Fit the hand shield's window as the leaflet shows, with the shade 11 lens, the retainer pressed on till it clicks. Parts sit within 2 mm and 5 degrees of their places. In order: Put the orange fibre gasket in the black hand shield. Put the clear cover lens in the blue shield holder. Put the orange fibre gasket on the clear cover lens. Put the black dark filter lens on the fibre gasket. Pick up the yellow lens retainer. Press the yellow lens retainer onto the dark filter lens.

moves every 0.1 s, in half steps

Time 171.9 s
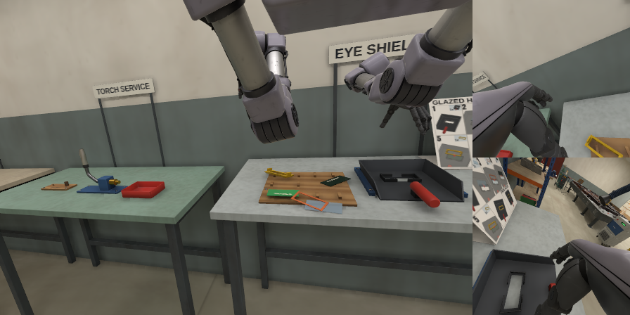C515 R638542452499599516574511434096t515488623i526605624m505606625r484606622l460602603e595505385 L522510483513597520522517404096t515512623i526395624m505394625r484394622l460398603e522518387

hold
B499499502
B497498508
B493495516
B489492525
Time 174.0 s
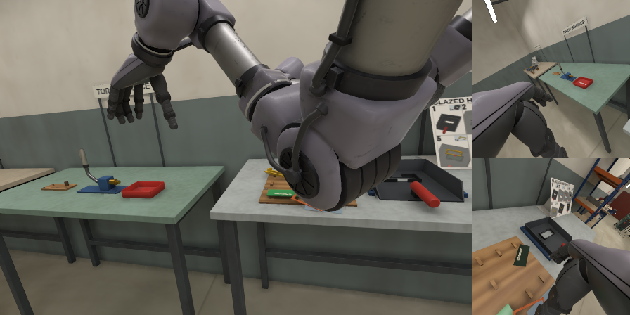C515 R558542437488599510599511509096t515488623i526605624m505606625r484606622l460602603e577504360 L457510372494597524586517451096t515512623i526395624m505394625r484394622l460398603e527518307

B468475576
B471477570
B473479566
B475481560
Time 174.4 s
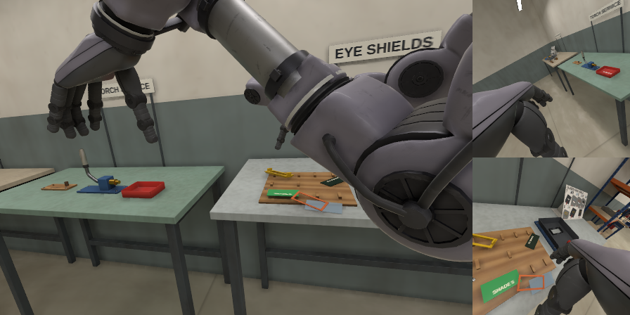C515 R541542423486599507595511531096t515488623i526605624m505606625r484606622l460602603e577504351 L456510337489597522594517471096t515512623i526395624m505394625r484394622l460398603e539518289

B477483554
B479485549
B483487541
B486490533
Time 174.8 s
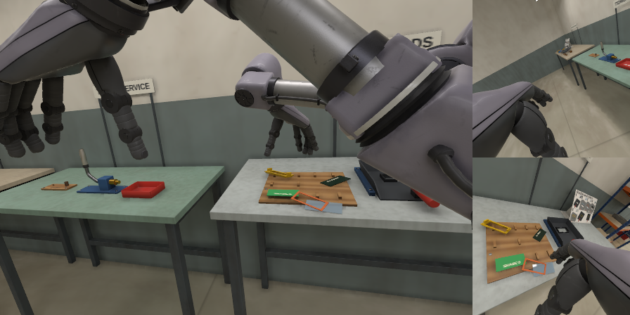C515 R531543410485599505589511544096t515488623i526605624m505606625r484606622l460602603e578504346 L461510313486597520597517485096t515512623i526395624m505394625r484394622l460398603e550518279

B489492525
B492495518
B496497510
hold
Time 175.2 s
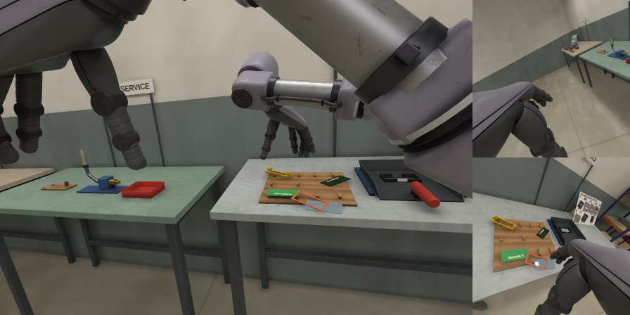C515 R528542406485599504586511550096t515488623i526605624m505606625r484606622l460602603e578505343 L463510305485597519598517491096t515512623i526395624m505394625r484394622l460398603e554518275

hold
hold
hold
hold
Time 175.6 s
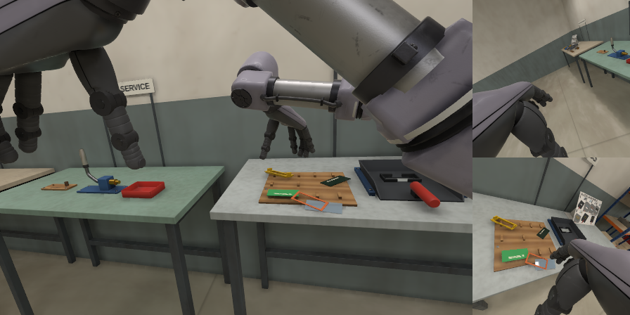C515 R528542406485599504586511549096t515488623i526605624m505606625r484606622l460602603e578505344 L463510305485597519598517491096t515512623i526395624m505394625r484394622l460398603e554518275

Rm500493500r500499500
Rm500467494r502480500l502492504
Rm500445473r504448487l508464505
Ri500499500m500451457r505439457l512440485
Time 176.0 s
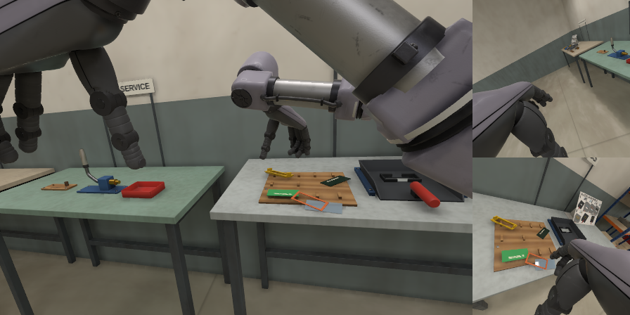C515 R528542406485599504586511549079t515488623i526605624m505558608r487565615l466575610e578505344 L463510305485597519598517491096t515512623i526395624m505394625r484394622l460398603e554518275

Rm500474462r502461448l510449457
Rr500488463l504475456
Ri500501500m500498493r500499485
Rm500500495r500500495l500501491
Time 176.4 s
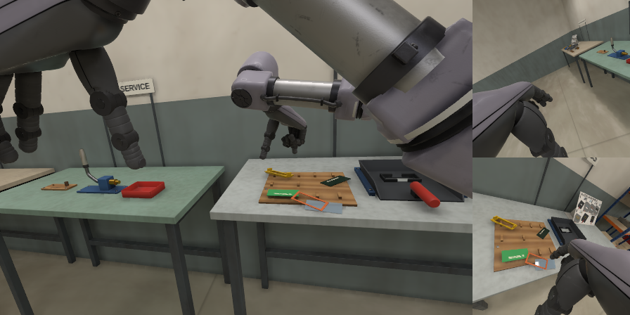C515 R528542406485599504586511549072t515488623i526605624m505543578r489540568l473537563e578505344 L463510305485597519598517491096t515512623i526395624m505394625r484394622l460398603e554518275

R503502500t500501500i499494501m500500496l500501496
R518514506505498503500t500505501i499490501
R537530514512498505500t500508501i499489500
R558550520515496506500t500510501i499490500
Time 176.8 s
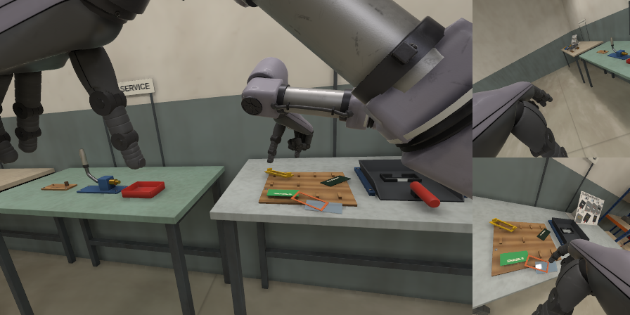C515 R533547408482598509585511551059t515495624i525593625m505544575r489540566l473537560e582509342 L463510305485597519598517491096t515512623i526395624m505394625r484394622l460398603e554518275

R571564527518492506500t500510500i499490500
R579574530518490503500t500510500i499490500
R577576527514488499500t500510500i499490500
R573580528512488498500t500511500i499490500
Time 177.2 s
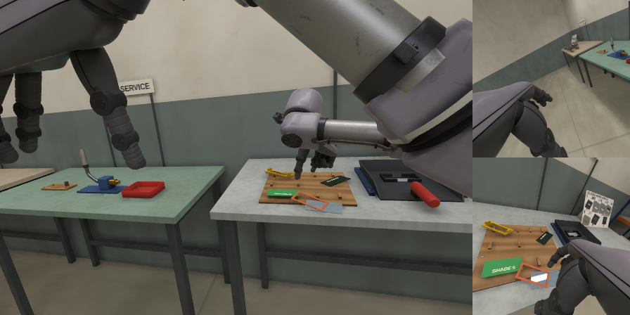C515 R550563414480596519581505559040t515507624i523580626m505544575r489540566l473537560e599521338 L463510305485597519598517491096t515512623i526395624m505394625r484394622l460398603e554518275

R564580525512490498500t500511500i500495500
R545568517510494500500t500510500i500495500
R525548508507496499500t500509499i499489498m500500498r500500499l500500499
R509528505506498501500t500497500i500499500m500500499r500499500
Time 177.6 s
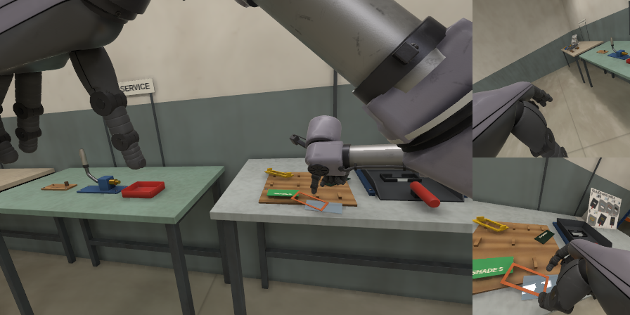C515 R558575418479595524578501563022t515520624i523570625m505544574r489540566l473537559e610525338 L463510305485597519598517491096t515512623i526395624m505394625r484394622l460398603e554518275

R507518502t500497500i500502500r500500501
Rt500500501i500502501m500500501r500500501
R500502500t500503500i500501500
hold
Ri500501500
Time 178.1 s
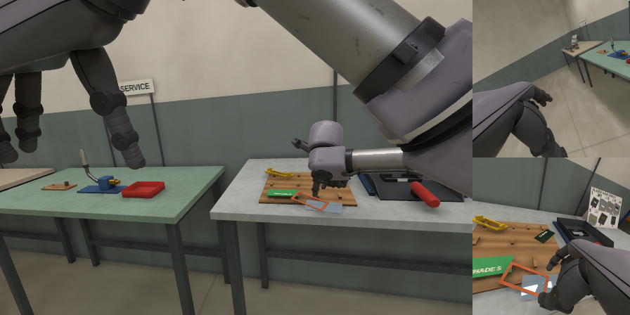C515 R559577418479595525578501563025t515519624i523574625m505544574r489540567l473537559e611526337 L463510305485597519598517491096t515512623i526395624m505394625r484394622l460398603e554518275

hold
hold
R495506507502500496500
R491516515502502490500
R485524523501504486500
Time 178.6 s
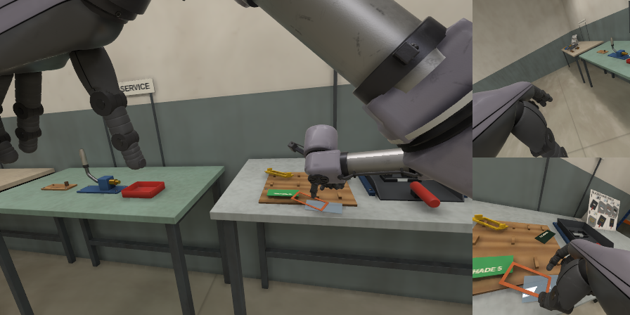C515 R558580420484595526578497562025t515519624i523574625m505544574r489540567l473537559e609525339 L463510305485597519598517491096t515512623i526395624m505394625r484394622l460398603e554518275

R482530528502504483500
R482532528502502483500
R488532523501502486500
R494526515
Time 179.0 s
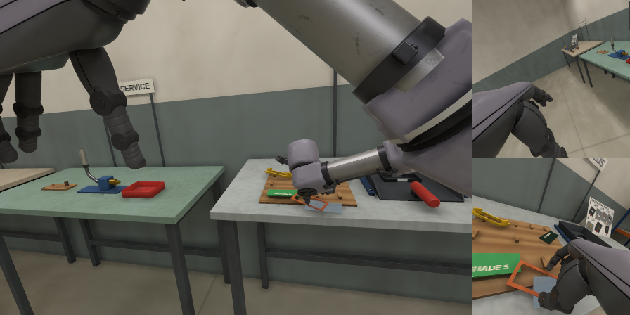C515 R555587426495596527579487560025t515519624i523574625m505544574r489540567l473537559e598518348 L463510305485597519598517491096t515512623i526395624m505394625r484394622l460398603e554518275

R498520507
R500510503
R500504500
hold
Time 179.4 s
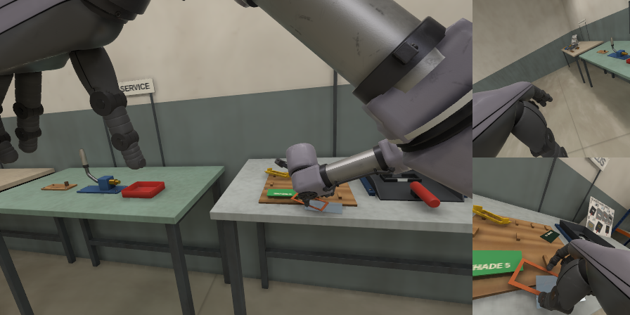C515 R555588426495596527579487560025t515519624i523574625m505544574r489540567l473537559e596517350 L463510305485597519598517491096t515512623i526395624m505394625r484394622l460398603e554518275

hold
hold
hold
Rt500503500i500497500
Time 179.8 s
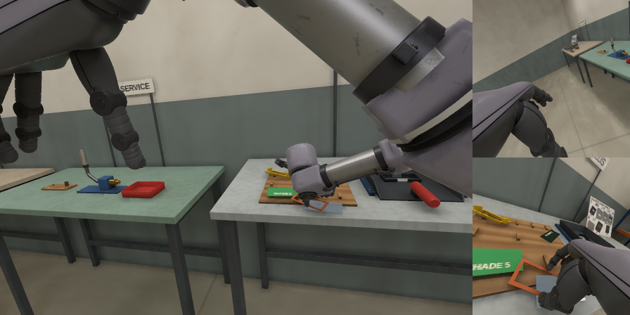C515 R555588426495596527579487560025t515519624i523574625m505544574r489540567l473537559e596517350 L463510305485597519598517491096t515512623i526395624m505394625r484394622l460398603e554518275

Rt500504500i500496500
Rt500504500i500496500
Rr500500499
Rt500508499i499493499m500500497r500500497l500500498
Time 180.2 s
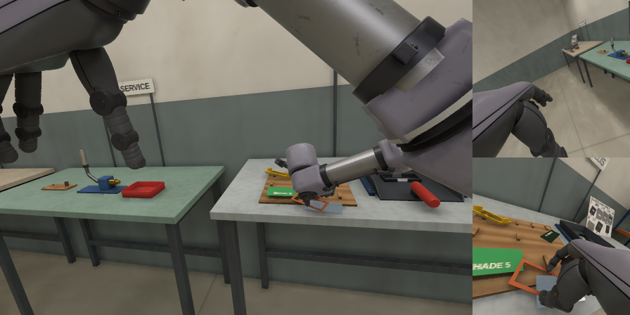C515 R555588426495596527579487560020t515522624i523571626m505544574r489540566l473537559e596517350 L463510305485597519598517491096t515512623i526395624m505394625r484394622l460398603e554518275

R500502500t501511498i499489498
Rm500500497r500500497l500500497
Ri499490497m500500497r500500497
Rm500500497r500500497l500500498
Rm500500497r500500497l500500498
Rm500500497r500500497l500500498
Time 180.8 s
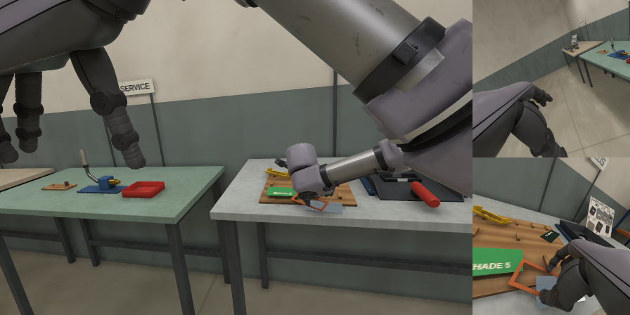C515 R555588426495596527579487560019t515523624i523571625m505544568r489540560l473537555e596517350 L463510305485597519598517491096t515512623i526395624m505394625r484394622l460398603e554518275

R500496500
R500486500m500500497r500501498l500501498
R504474499498500501500
R516466497498498504500
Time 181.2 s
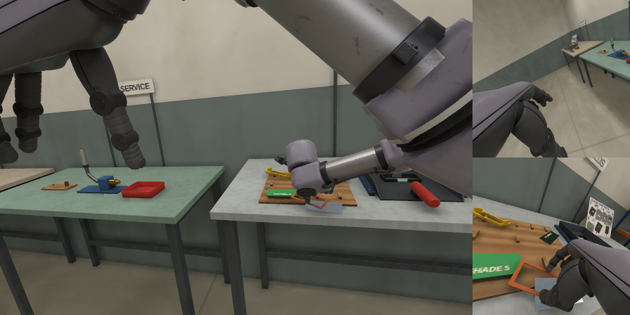C515 R555585426495596526579488560019t515523624i523570625m505544565r488541558l473538552e598518349 L463510305485597519598517491096t515512623i526395624m505394625r484394622l460398603e554518275

R538468492500496510500m500501498r500501498l500501499
R564480486503494513500
R587490480505492512500
R599498478506490508500
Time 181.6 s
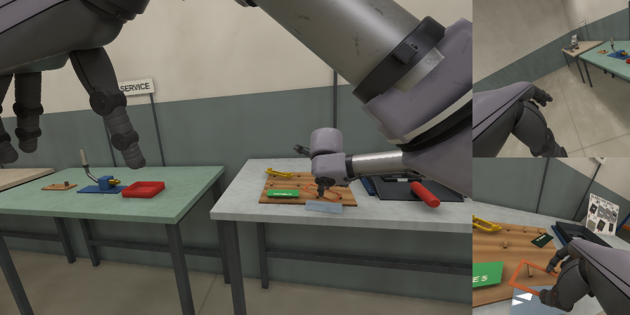C515 R567580423486595527577493564019t515523624i523570625m505545563r488542556l472539552e615527341 L463510305485597519598517491096t515512623i526395624m505394625r484394622l460398603e554518275

R602504479505490503500r500501500l500501499
R602510479502490496500
R597512480495490491500
R594516482487492487500
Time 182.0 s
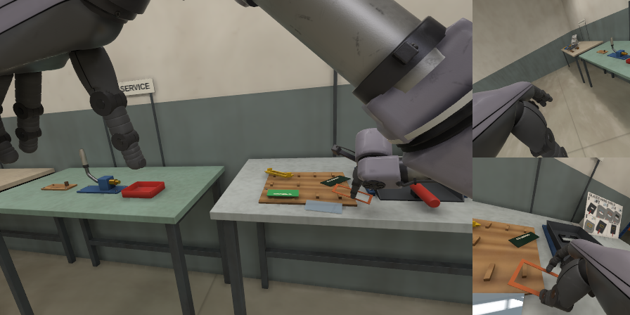C515 R589582418485595526571492569019t515523624i523570625m505545563r488543556l472540551e638531333 L463510305485597519598517491096t515512623i526395624m505394625r484394622l460398603e554518275

R588518484482492484500
R578520488477492485500
R558522491477494491500
R539526494479498494500
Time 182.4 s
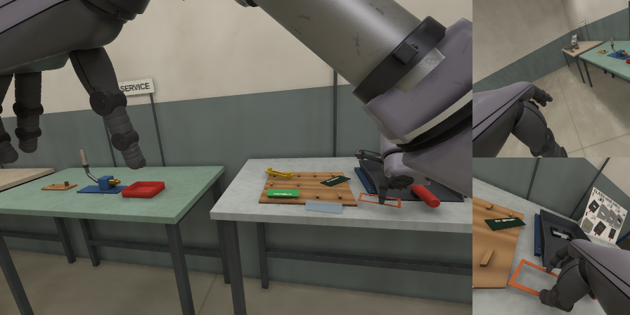C515 R605586415492599511567497574019t515523624i523570625m505545563r488543556l472540551e652530335 L463510305485597519598517491096t515512623i526395624m505394625r484394622l460398603e554518275

R520524496486500496500
R507520499
R500514500
R499510498
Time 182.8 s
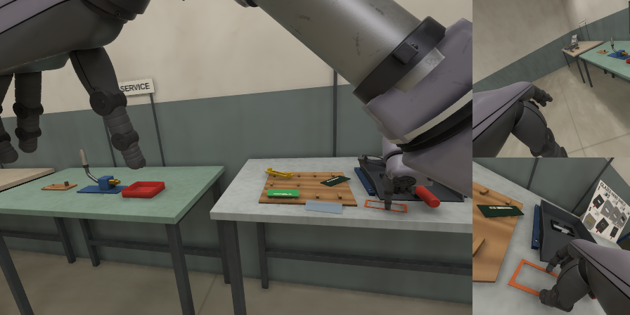C515 R608591414494600505567500574019t515523624i523570625m505545563r488543556l472540551e653529337 L463510305485597519598517491096t515512623i526395624m505394625r484394622l460398603e554518275

hold
R500502500
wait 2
Rt501508498i500492498m500500501r500500501l500500501
Rt500502499i500498499m500499505r500499504l500499504
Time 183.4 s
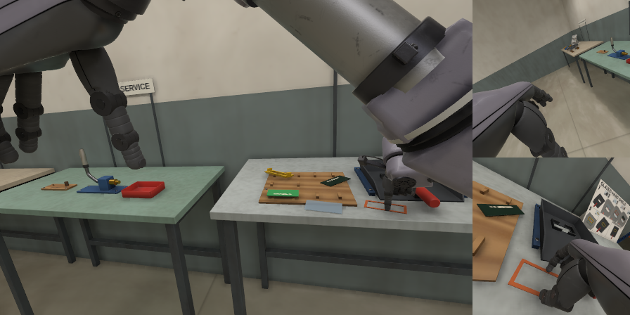C515 R608591414494600505567501574020t515523624i523570625m505545564r488543556l472540551e652529337 L463510305485597519598517491096t515512623i526395624m505394625r484394622l460398603e554518275

Rt500494500i500505500m500501507r500498508l501497506
Rt500492501i501508501m500499509r500500507l500499505
Rt500491501i501508501m500499507r500499505l500499505
Rt500492500m500499504r500499503
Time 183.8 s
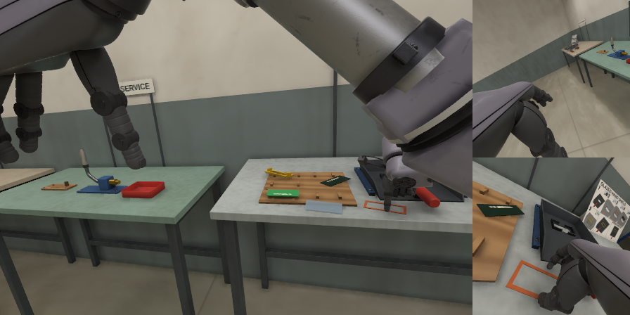C515 R608591414494600505567500574029t515517624i523578626m505543574r489541565l473538558e652529337 L463510305485597519598517491096t515512623i526395624m505394625r484394622l460398603e554518275

Rt500493500i500501500
hold
Rt500496500i500499500
hold
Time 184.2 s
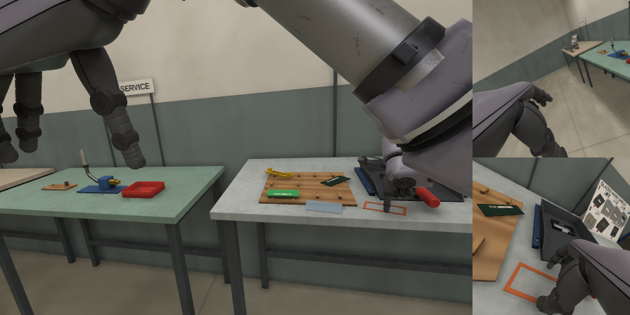C515 R608591414494600505567500574034t515512624i523578626m505543574r489540566l473538559e652529337 L463510305485597519598517491096t515512623i526395624m505394625r484394622l460398603e554518275

Rt500499500
hold
hold
R500484500t500503500i500496500
R497466500503498500500t500505500
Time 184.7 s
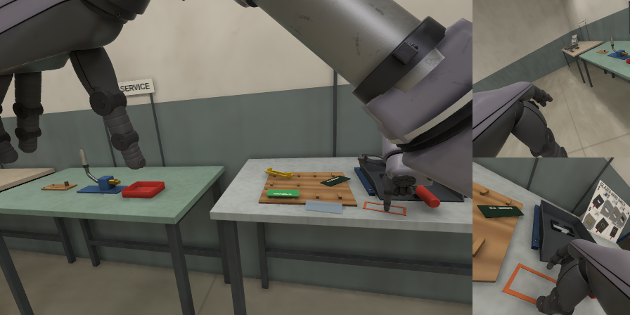C515 R608589414494600505567500575031t515513624i523576626m505543574r489540566l473538559e653529337 L463510305485597519598517491096t515512623i526395624m505394625r484394622l460398603e554518275

R482456497512498505500t500505500
R462456492522496511500t500504500
R437466490524492514500t500503500i500495499m500500499
R420474491521488513500t499500500i500499500m500501500
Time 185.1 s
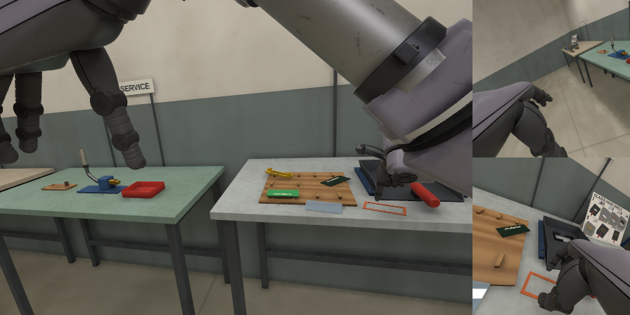C515 R598580413486597519563494577025t515518624i523572625m505543574r489540566l473538559e650530331 L463510305485597519598517491096t515512623i526395624m505394625r484394622l460398603e554518275

R411482493519488513500t500501500i500501500m500500501
R407488491515486511500m500500501
R410496491512486511500t500501500
R417502493510488510500
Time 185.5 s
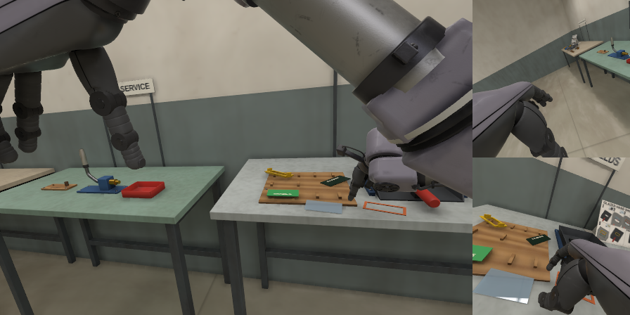C515 R578578412476593527556490582025t515519624i523574626m505544575r489540566l473538559e638531325 L463510305485597519598517491096t515512623i526395624m505394625r484394622l460398603e554518275

R441510494508492509500
R462514495506496508500
R482512497504498505500
R492508499
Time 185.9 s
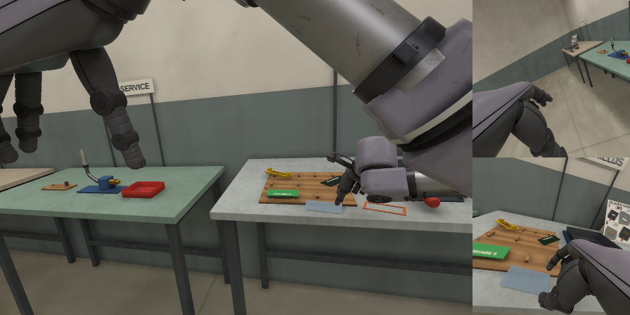C515 R570580411472591530554489583025t515519624i523574626m505544575r489540566l473538559e632530324 L463510305485597519598517491096t515512623i526395624m505394625r484394622l460398603e554518275

R497504500501498502500
hold
hold
hold
R498500501
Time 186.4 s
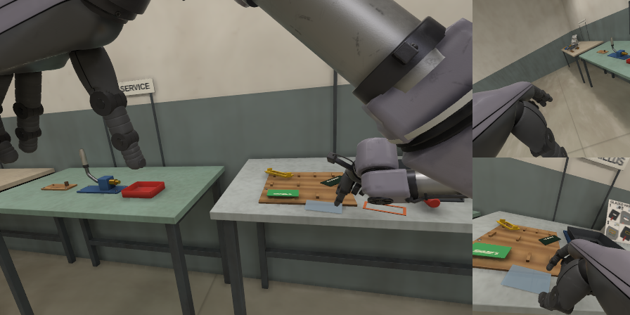C515 R570581411471591530554489584025t515519624i523574626m505544575r489540566l473538559e632530324 L463510305485597519598517491096t515512623i526395624m505394625r484394622l460398603e554518275

hold
hold
R494504508498502494500
R486510514494502487500
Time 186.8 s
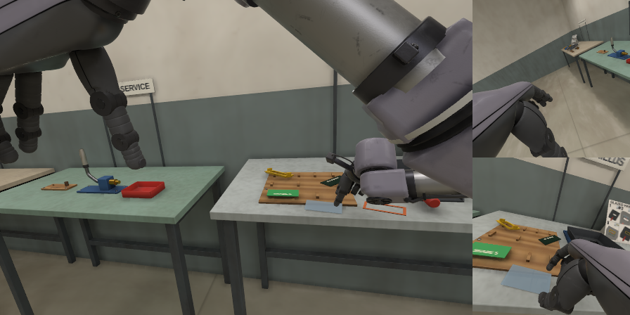C515 R569581412473592530554489584025t515519624i523574626m505544575r489540566l473538559e631530325 L463510305485597519598517491096t515512623i526395624m505394625r484394622l460398603e554518275

R475514526491502479500
R470518533487502472500
R467524535489502470500
R470526533490502472500
